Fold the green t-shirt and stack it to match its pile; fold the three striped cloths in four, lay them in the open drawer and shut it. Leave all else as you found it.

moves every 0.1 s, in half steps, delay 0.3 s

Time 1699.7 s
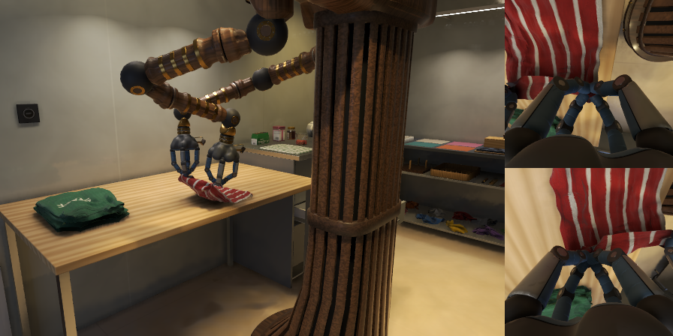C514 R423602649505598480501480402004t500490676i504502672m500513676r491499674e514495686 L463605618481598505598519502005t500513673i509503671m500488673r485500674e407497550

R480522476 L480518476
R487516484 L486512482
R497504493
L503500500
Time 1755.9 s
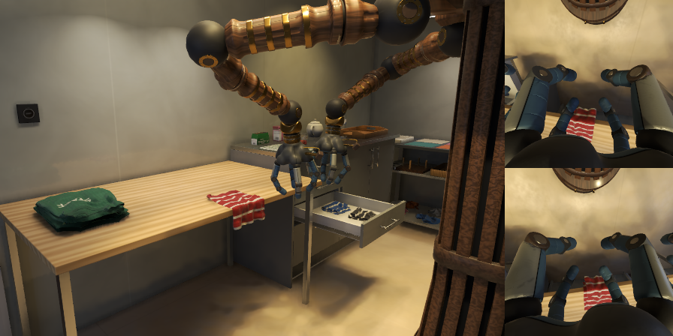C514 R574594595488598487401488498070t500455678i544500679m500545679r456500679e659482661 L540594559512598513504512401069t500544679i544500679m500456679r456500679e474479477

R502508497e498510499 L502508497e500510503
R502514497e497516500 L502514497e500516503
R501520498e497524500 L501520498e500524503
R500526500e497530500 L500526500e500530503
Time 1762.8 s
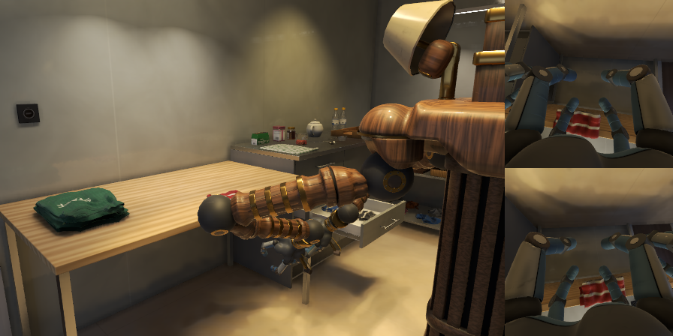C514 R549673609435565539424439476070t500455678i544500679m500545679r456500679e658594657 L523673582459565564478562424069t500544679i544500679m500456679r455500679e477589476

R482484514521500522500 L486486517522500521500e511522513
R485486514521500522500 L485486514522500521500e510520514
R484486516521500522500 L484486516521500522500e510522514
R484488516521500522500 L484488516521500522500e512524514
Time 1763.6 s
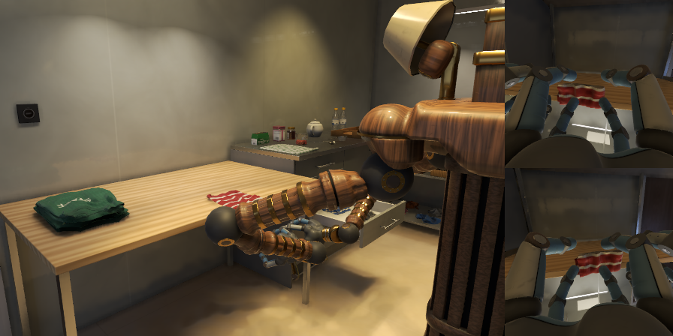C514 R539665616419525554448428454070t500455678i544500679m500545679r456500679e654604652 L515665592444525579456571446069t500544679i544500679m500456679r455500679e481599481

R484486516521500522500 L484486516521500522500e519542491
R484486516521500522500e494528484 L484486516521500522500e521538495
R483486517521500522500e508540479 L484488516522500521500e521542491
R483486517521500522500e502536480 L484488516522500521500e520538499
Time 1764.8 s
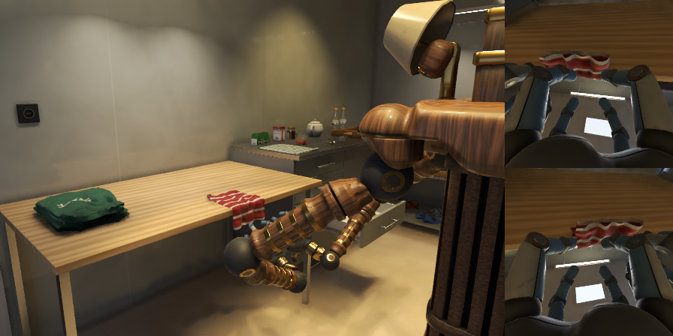C514 R527654628424457550481441421070t500455678i544500679m500545679r456500679e649622641 L503654604448457574422559479069t500544679i544500679m500456679r455500679e494623481

hold
R510504510505498503500t500498500i503500500m500502500r497500500e515514493 L498506513508498506500t500502500i502500500m500498500r498500500
R519508521509498509500t500497500i504500500m500503500r496500500e529524486 L495512528518496513500
R524510525510498510500t500496500i505500500m500504500r495500500e521520488 L497516532520496514500t500507500i507500500m500493500r493500500e554548548
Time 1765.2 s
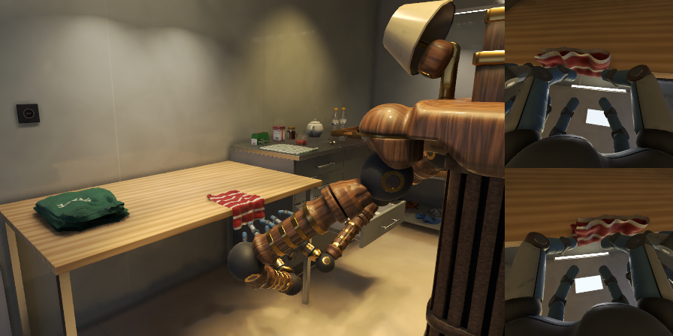C514 R526653629427451547484445418070t500455678i544500679m500545679r456500679e648624639 L502653605451451572419555482069t500545679i544500679m500456679r455500679e496626481

R524508525513498509500e517516490 L495514531520494514500t500501500i502500500m500498500r499500500e562554541
R524510522513498509500t500496500i504500500m500504500r496500500e513516489 L496516529520494514500t500506500i506500500m500494500r494500500e562544554
R523510523510498510500e512518486 L494516530517496514500t500509500i509500500m500491500r491500500e559528566
R511506515509498509500t500497500i503500500m500504500r497500500e502516487 L484508530510498510500t500511500i511500500m500489500r489500500
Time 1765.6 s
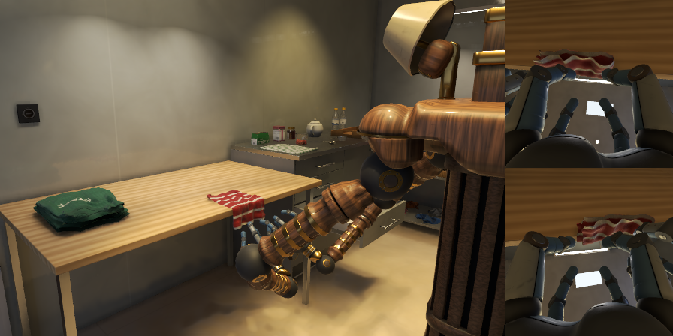C514 R529654633429445543488449415076t500452679i548500679m500547679r452500679e652628637 L501655610454440565415550486074t500547679i547500679m500453679r453500679e503632489

R500502507507500505500t500498500i503500500m500503500r497500500e491512489 L472500532507498505500m500492500
R495500504505500503500t500498500e492512487 L465498532503498502500
R495502504504500505500t500498500i503500500m500502500r498500500e494516484 L465498532503500502500
R496502502504500505500i502500500m500502500 L464498533503500502500
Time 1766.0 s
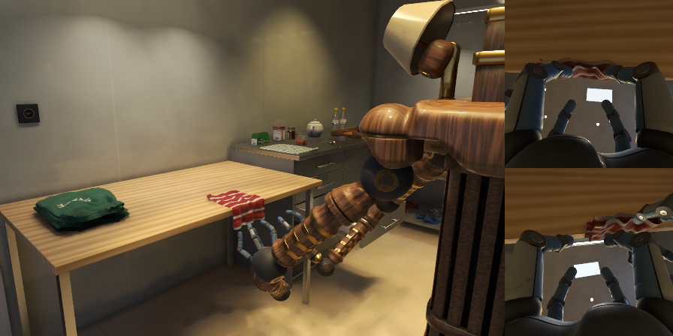C514 R534656637432436537493455411084t500448679i551500679m500551679r448500679e655631635 L499657617459428555410543490093t500557680i556500679m500444679r444500679e515638501

R495502504505500503500 L468496531503500502500
R495500504503500502500 L483484517
R496500502503500502500 L496474502
R496500502503500502500e490512486 L500468497
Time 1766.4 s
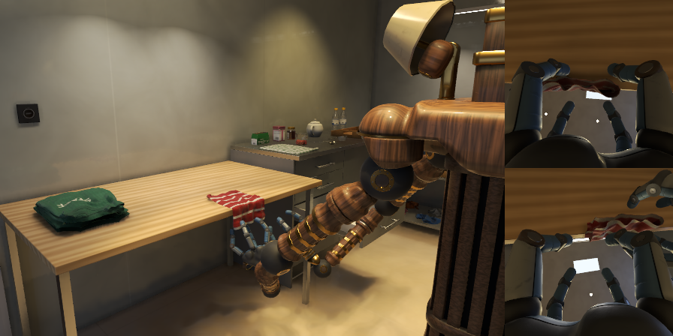C514 R533657638434433535494458409088t500446679i554500679m500554679r446500679e653634633 L492657623461424553409540491100t500560680i560500679m500440679r440500679e521638512

R496500502502500504500e496516482 L500470497
L502482497
L502494497
hold
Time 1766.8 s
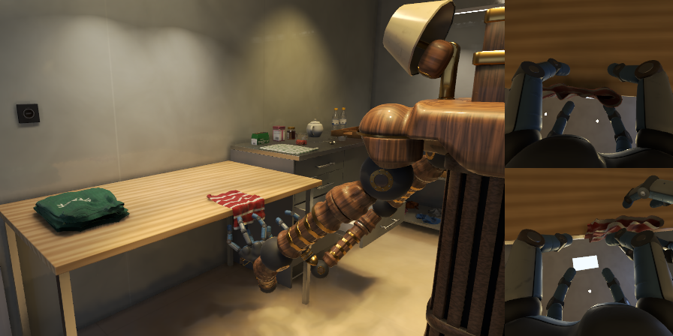C514 R531657640436431533496461408090t500446679i555500679m500555679r446500679e651635631 L489653626461424552409540491100t500560680i560500679m500440679r440500679e520636513

hold
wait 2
R500498497
L500498497
hold
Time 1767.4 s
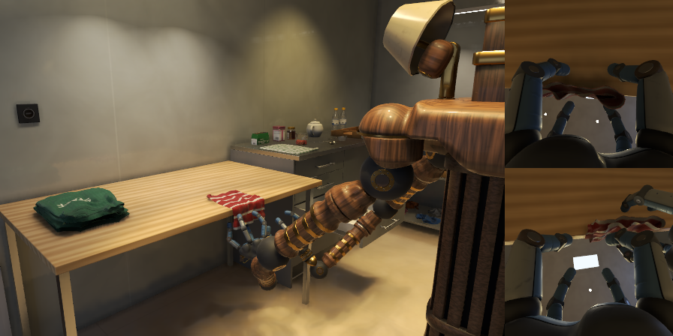C514 R531658640437430533496461408090t500446679i555500679m500555679r446500679e651636630 L489651626461424552409540491100t500560680i560500679m500440679r440500679e517635512

hold
hold
L503488492t500497499i497500499m500503499r503500499
L505480489t500491498i489500498m500511498r511500498
L506476487t500495500i495500500m500505500r505500500
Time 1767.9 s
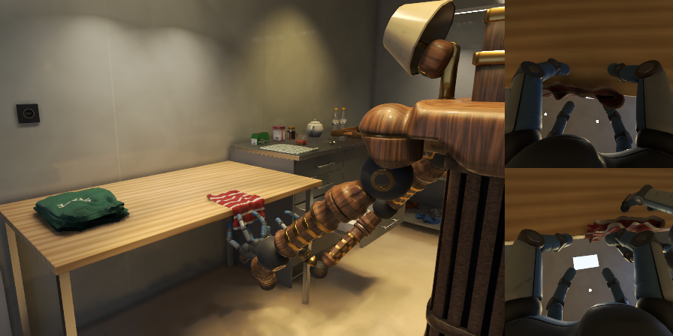C514 R531658640437430533496461408090t500446679i555500679m500555679r446500679e651636630 L489651626462424552409540491100t500560680i560500679m500440679r440500679e517635512

L508478486t500492498i488500498m500512498r511500498
L508484486t500500501i500500501m500500501r500500501
L508492486t500496499i494500499m500506499r506500499
L506496487t500486497i482500495m500518495r518500495
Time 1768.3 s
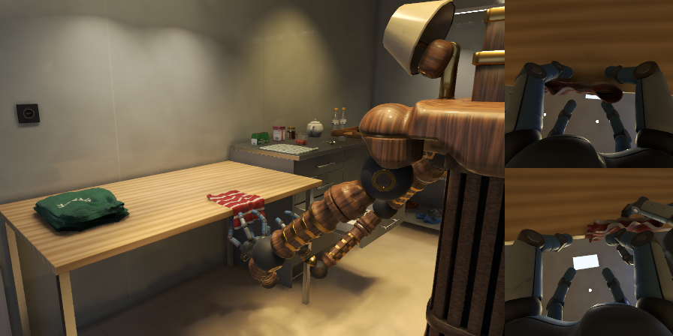C514 R531658640437430533496461408090t500446679i555500679m500555679r446500679e651636630 L490648625461424552409540491087t500554678i553500678m500447678r447500678e514633508

L505496486t500497501i496500501m500503501r503500501
L506494487t500498502m500500502r500500502
L506494487t500494499i491500498m500509498r509500498
L505496489t500478491i471500487m500529487r529500487
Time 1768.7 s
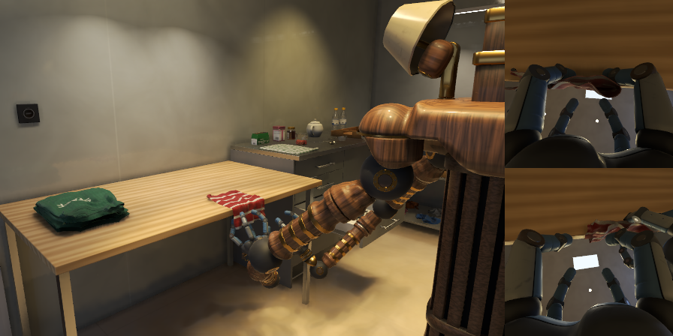C514 R531658640437430533496461408090t500446679i555500679m500555679r446500679e651636630 L491646622461424552409540491065t500544677i541500676m500459676r459500676e511633505

L503498490t500470486i458500478m500542478r542500478
L503500490t500478490i470500485m500530485r530500485
L501500491t500491497i488500496m500512496r512500496
L500500493t500501504i499498504m502500504r499500505
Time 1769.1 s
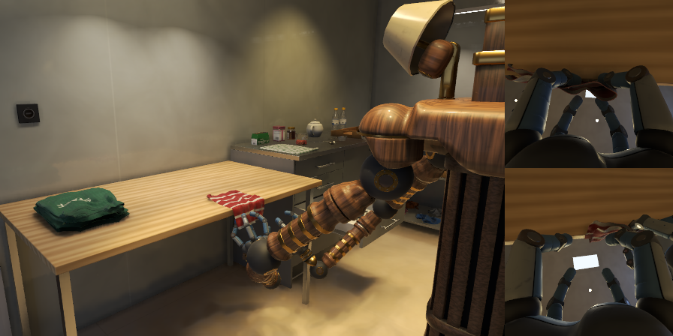C514 R531658640437430533496461408090t500446679i555500679m500555679r446500679e651636630 L492645619461424552409540491037t500531673i525500671m500475671r474500671e510633502

L500500493t500504505i503498505m502496505r495500506
L500500493t500505505i505498505m501494505r493500506
L500500493t500504504i505499505m501495505r494500506
L499500492t500503503i505500504m501495504r494500504
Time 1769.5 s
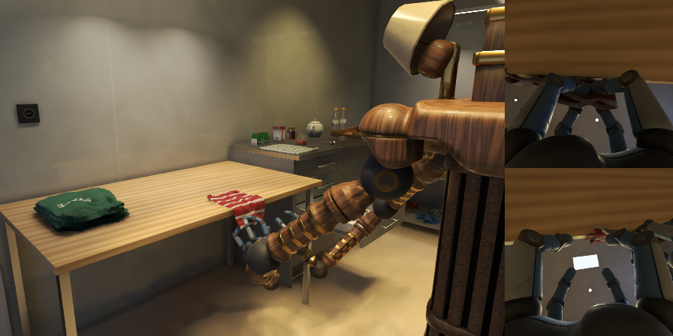C514 R531658640437430533496461408090t500446679i555500679m500555679r446500679e651636630 L492645618461424552409540491012t500519670i513501668m499487668r488500667e509633501

L499500492t500500501i502500502m500499502r498500502
L500500493t500495498i494500497m500506497r506500497
L502500494t500492497i490500495m500510495r510500495
L502500494t500486493i481500488m500519489r519500489
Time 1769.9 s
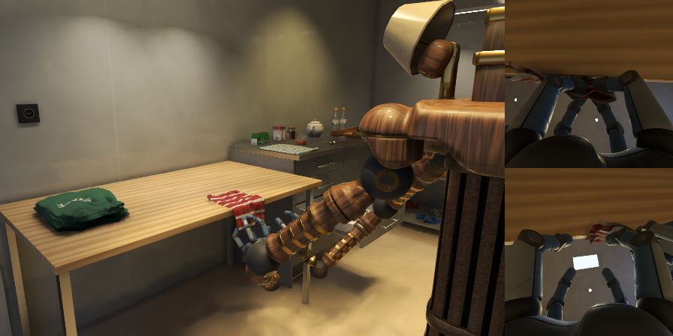C514 R531658640437430533496461408090t500446679i555500679m500555679r446500679e651636630 L492646616461424552409540491023t500524675i519500674m500481673r481500673e509633500

L500500493t500485491i479500486m500521486r521500486
L499500494t500483490i476499483m502524483r523500484
L498500496t500484490i476497483m502524483r523501484
L499500494t500483490i475497482m502525482r524501483
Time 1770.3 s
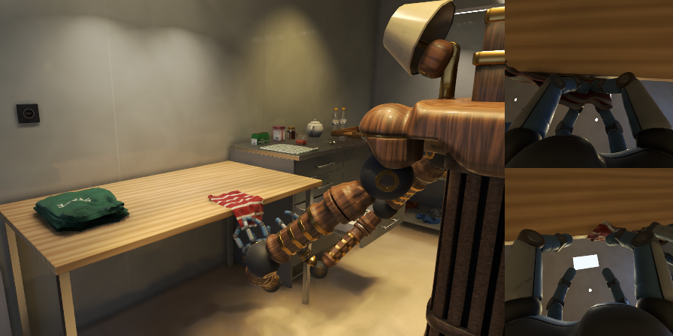C514 R531658640437430533496461408090t500446679i555500679m500555679r446500679e651636630 L492646615461424552409540491010t500517672i513501671m498488670r488500670e509633499

L497502493t500483489m502526481r525501482
L497502493i475496481r526501481
L499500494t500482488m502527480
L499500494
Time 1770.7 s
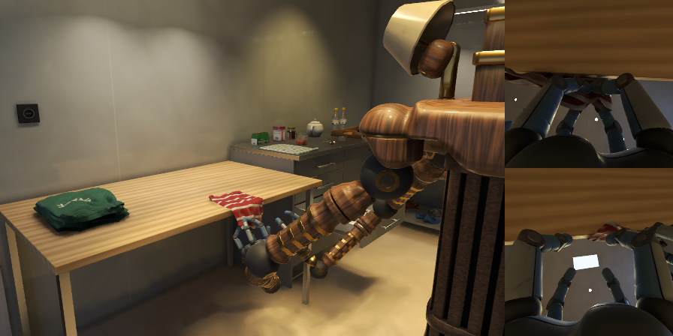C514 R531658640437430533496461408090t500446679i555500679m500555679r446500679e651636630 L492647615461424552409540491007t500515672i510504670m498489670r489499670e509634498

L499500494i475496480
L499500494r527501480
L498500496m502528479
L498500496
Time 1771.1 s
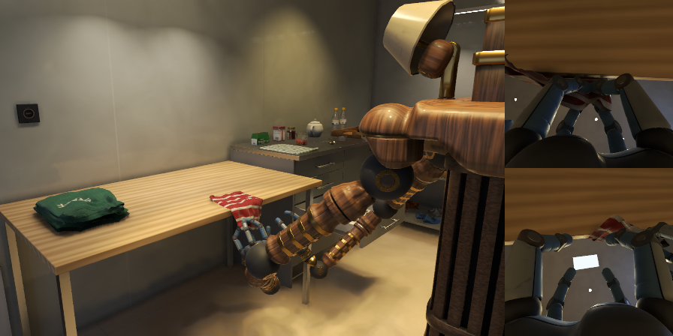C514 R531658640437430533496461408090t500446679i555500679m500555679r446500679e651636630 L491648613461424552409540491006t500515672i510504671m498489671r489499670e509634498

L498500496i474496480
L499500494
hold
Lt500481488
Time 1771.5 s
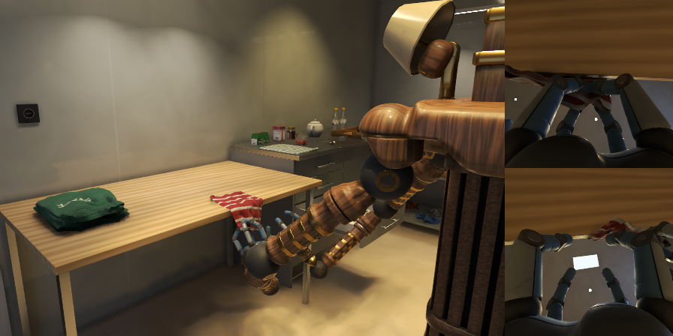C514 R531658640437430533496461408090t500446679i555500679m500555679r446500679e651636630 L491648613461424552409540491006t500515673i510504671m498489671r489499671e508634497

hold
hold
Lt500481487i473496479m502529478r528502479
hold
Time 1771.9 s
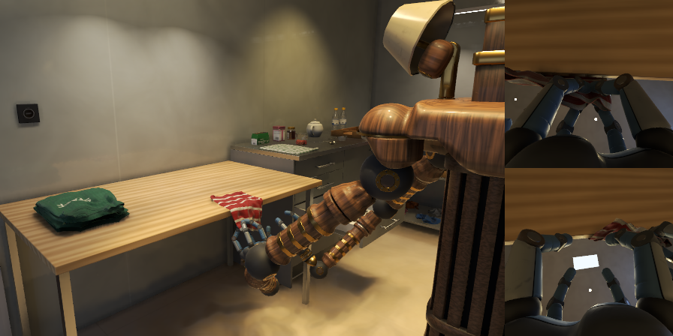C514 R531658640437430533496461408090t500446679i555500679m500555679r446500679e651636630 L490648612461424552409540491006t500515673i510504671m498489671r489499671e508634497

hold
hold
hold
hold
hold
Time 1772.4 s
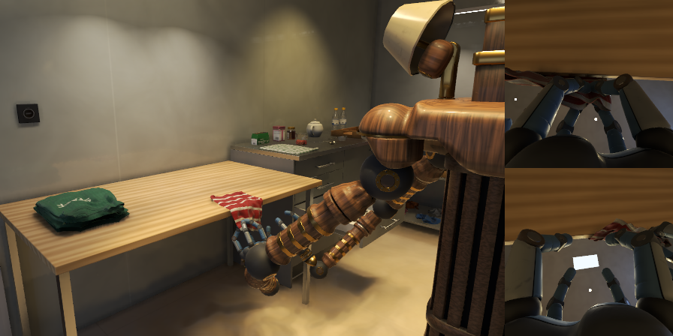C514 R531658640437430533496461408090t500446679i555500679m500555679r446500679e651636630 L490648612461424552409540491006t500515673i509504671m498489672r489499671e508634497

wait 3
R495508497i499500500m500499500r502500499 L500504500499500502500
R492516494502500501500t500504499i493500499m500493499r508500498 L497512500
R490520493t500502500i498500500m500498500r502500500 L497516500499502502500
R490520493502500501500t500504499i494500499m500494499r505500499 L497514500499502502500
R490518493t500511498i485500496m500485496r514500496 L497512500499502502500
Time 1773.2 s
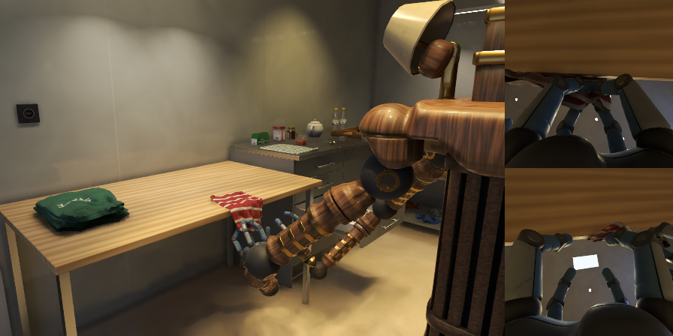C514 R530659639437430532496461408089t500446679i555500679m500555679r447500679e650637629 L490649613462424552409539491006t500515673i509504671m498489672r489499671e509634497

R489518492t500502501i498500501m500498501r501500501 L500514500499502502500
R490518493502502501500t500503500i495500500m500495500r505500500 L500514500497502500500
R490518493t500496501i505500502m500505502r494500502 L499514502497502500500
R490520493t500499501i503500501m500503501 L497514500499502502500
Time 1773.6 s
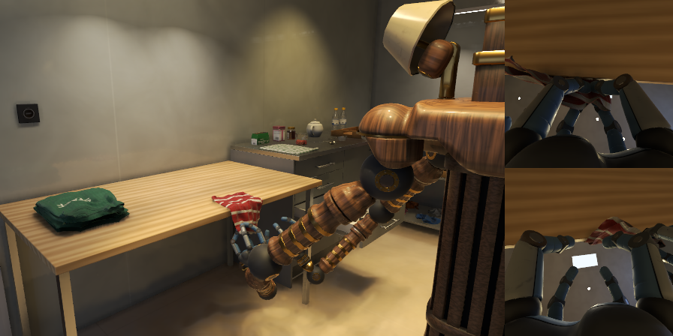C514 R528664638437429531496462407070t500454677i544500677m500544677r457500676e645639625 L489653613464424554408538492006t500515673i509504671m498489672r489499671e510635499

R490520493500500500500t500500501i502500501m500502501r497500501 L497514500499502502500
R490518493t500502499i496500499m500496499r504500499 L497514500499502502500
R492516494t500501500i499500500m500499500r500500501 L499512502
R495510497499500502500m500501500 L500506500497500500500
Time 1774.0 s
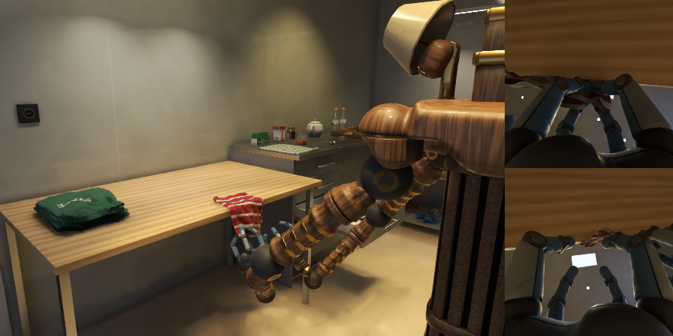C514 R525669637438428531496463407076t500452679i547500679m500547679r453500678e640642620 L489657614466424555407537493006t500515673i509504671m498489672r489499671e512636500

Rt500500501i502500501m500502501r498500501
R501498498500500500500 L501498498500500500500
Ri501500500
hold
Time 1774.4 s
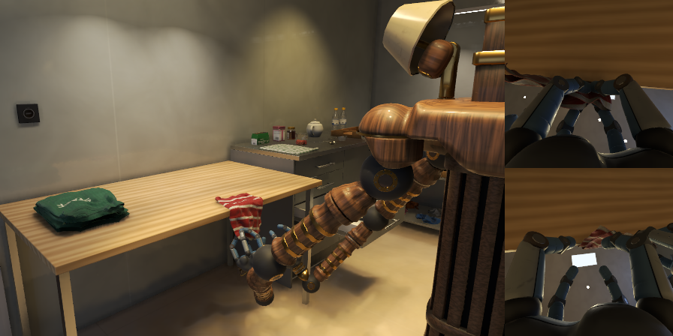C514 R524672636439427531496463407073t500453679i545500678m500545678r454500679e636644615 L489659614467425557407536493006t500515673i509504671m498489672r489499671e514637501

hold
hold
hold
hold
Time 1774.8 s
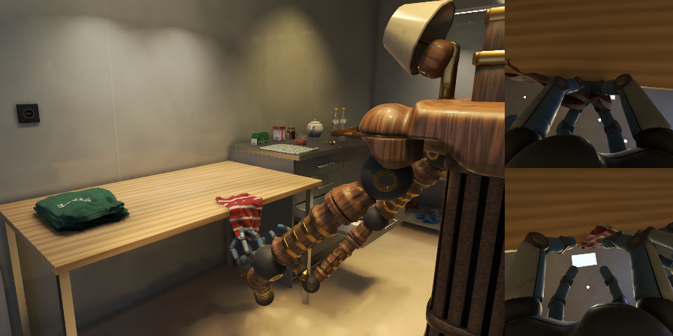C514 R524672636439427531496463407074t500453679i546500679m500547679r453500679e636644615 L489659614467425557407536493006t500515673i509504671m498489672r489499671e514637501

hold
hold
hold
hold
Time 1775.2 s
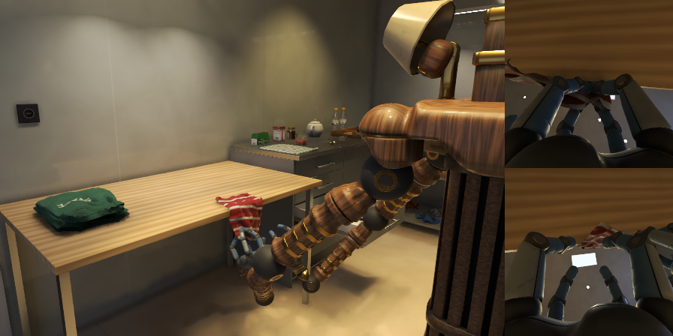C514 R524672636439427531496463407074t500453679i546500679m500547679r453500679e636644615 L489659614467425557407536493006t500515673i509504671m498489672r489499671e514637501

hold
hold
hold
hold
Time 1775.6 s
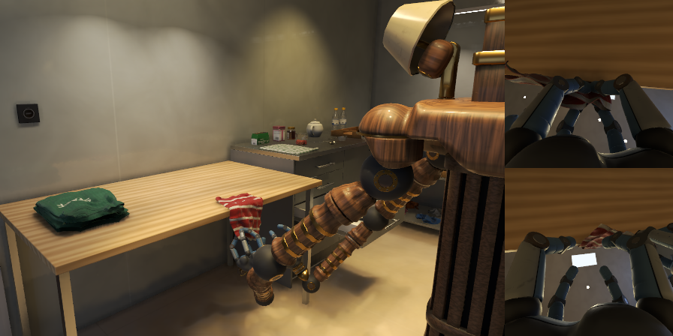C514 R524672636439427531496463407074t500453679i546500679m500547679r453500679e636644615 L489659614467425557407536493006t500515673i509504671m498489672r489499671e514637501

hold
hold
R504498498 L502498497 B501500500
R506498495 L506498492 B503500500
R510498490 L510498490 B506500500
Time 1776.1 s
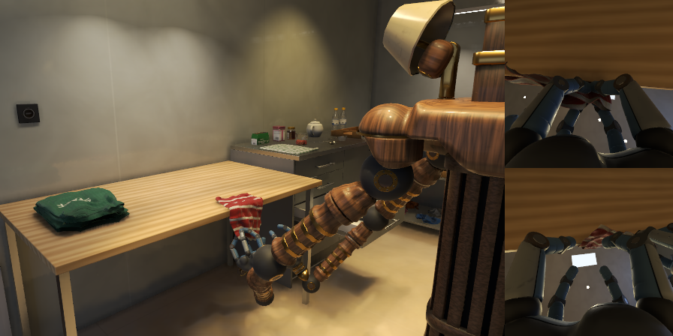C514 R524672636439427531496463407074t500453679i546500679m500547679r453500679e636644615 L489659614467425557407536493006t500515673i509504671m498489672r489499671e514637501

R512498486 L511498488 B508500500
R513498485 L515498486 B509500500
R516498484 L517498483 B511500500
R518498481 L518498481 B513500500
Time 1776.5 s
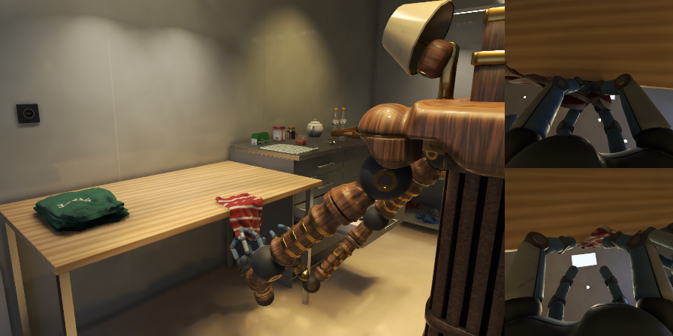C514 R524672636439427531496463407074t500453679i546500679m500547679r453500679e636644616 L489659614467425557407536493006t500515673i509504671m498489672r489499671e512637501

R519498479 L519498479 B514500499
R521498478 L521498478e494500488 B514500499
R522498476 L522498476e494498491 B515500500
R523496477 L522498476e496502488 B515500500
